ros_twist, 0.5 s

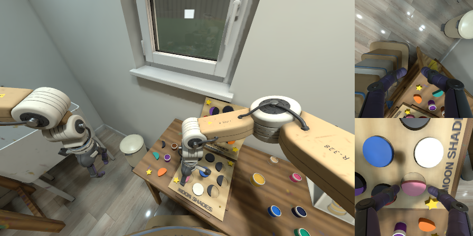R 320 -44 36, -1 0 -100, -87 49 0, 52, tips 0 -35 146, 0 34 147. L 308 301 146, 0 0 -100, 99 13 0, 27, tips 0 22 146, 0 -21 147. Base. Camera 101 3 620, 72 1 -69, 1 -100 0

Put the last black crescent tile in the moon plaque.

right_twist: {linear: {x: -0.008, y: -0.167, z: 0.079}, angular: {x: 0.00, y: -0.01, z: 0.00}}
right_gripper: {position: 0.053}
right_thumb: {thumb_x: 0.000, thumb_y: 0.000, thumb_z: 0.000}
right_index: {index_x: 0.000, index_y: 0.000, index_z: 0.000}
left_twist: {linear: {x: 0.000, y: 0.000, z: 0.000}, angular: {x: 0.00, y: 0.00, z: 0.00}}
left_gripper: {position: 0.027}
left_thumb: {thumb_x: 0.000, thumb_y: 0.000, thumb_z: 0.000}
left_index: {index_x: 0.000, index_y: 0.000, index_z: 0.000}
cmd_vel: {linear: {x: 0.000, y: 0.000}, angular: {z: 0.000}}
